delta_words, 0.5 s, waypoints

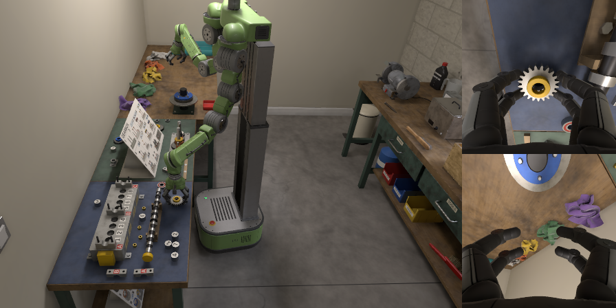R -341 895 2292, -24 93 28, -75 0 -66, 52, tips 19 -34 134, 18 34 133, -18 34 134, -18 -34 134. L -213 1196 1260, 0 100 1, -100 0 -6, 53, tips 18 34 146, 18 -35 146, -18 -32 146, -18 32 146. Base. Camera 2023, 3 58 81, 100 -5 0

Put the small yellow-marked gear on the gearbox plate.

R right 0 tipaway 0 open 1t500500500i500500500m500500500r500501500 L left 1 up 1 close 17t500480495i500530491m500525492r500474493 B500500500
